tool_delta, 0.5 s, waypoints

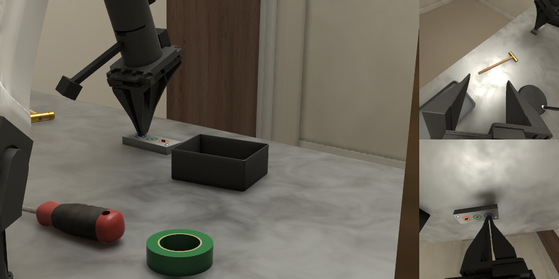R -95 265 977, 23 93 29, -82 2 57, 4. L -417 173 1182, 76 65 6, -2 12 -99, 75. Camera 291, 0 28 96, 100 -2 0

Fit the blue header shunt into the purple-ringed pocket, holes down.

R508491494502493501499 L500500500
